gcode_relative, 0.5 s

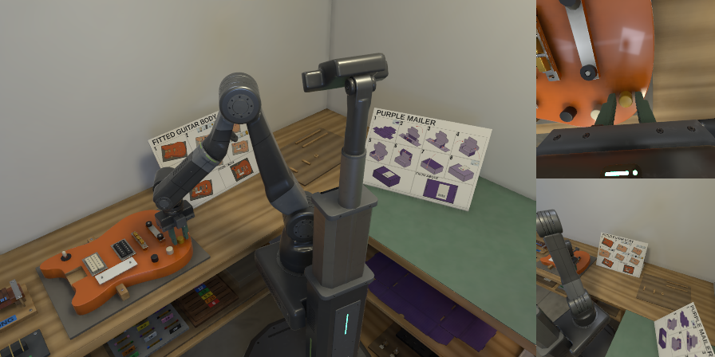R 242 352 933, 0 0 -100, 25 -97 0, 30. Base. Camera -783 451 1869, 75 -31 -59, -40 -91 -4

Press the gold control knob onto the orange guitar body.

G91 G1 X0.2 Y1.1 Z22.4 A0.0 B0.0 C0.0 S29.4
